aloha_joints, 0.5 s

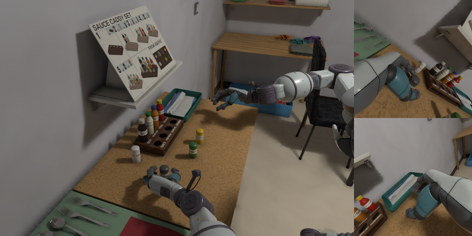R joints 143 89 -111 134 -157 59 -32, 715 -408 95, 74 42 -53, 49 -87 1, 58, tips 21 19 153, 30 97 155, 6 97 154. L joints 103 62 -76 119 19 -28 139, 798 112 52, 32 -88 -34, -94 -35 1, 54, tips 21 -21 154, 30 -95 155, 6 -95 154. Torso joints 257. Base. Camera 487 792 768, 30 -79 -53, -94 -35 0
[1.791, 1.087, -1.322, 2.080, 0.337, -0.491, 2.429, 0.45, 0.021, -0.021, 0.154, 0.030, -0.095, 0.155, 0.006, -0.095, 0.154, 2.504, 1.557, -1.939, 2.338, -2.733, 1.021, -0.565, 0.48, 0.021, 0.019, 0.153, 0.030, 0.097, 0.155, 0.006, 0.097, 0.154, 0.257, 0.000, 0.000, 0.000]

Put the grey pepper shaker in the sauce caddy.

[1.908, 1.073, -1.395, 2.105, 0.473, -0.645, 2.300, 0.46, 0.021, -0.021, 0.154, 0.030, -0.095, 0.155, 0.006, -0.095, 0.154, 2.504, 1.557, -1.939, 2.338, -2.733, 1.022, -0.565, 0.49, 0.021, 0.018, 0.153, 0.030, 0.097, 0.154, 0.006, 0.097, 0.154, 0.257, 0.000, 0.000, 0.000]
